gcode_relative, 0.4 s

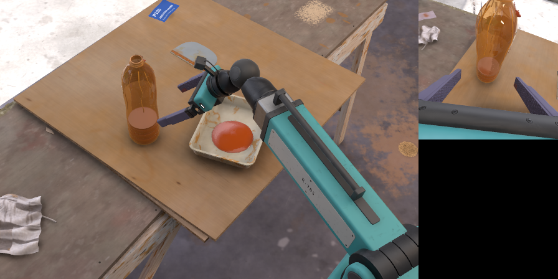R 748 -112 201, 68 24 -69, 33 -94 0, 128. Camera 7 641 1343, 40 -49 -77, -76 -65 2

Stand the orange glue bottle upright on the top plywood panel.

G91 G1 X-2.3 Y-0.9 Z1.9
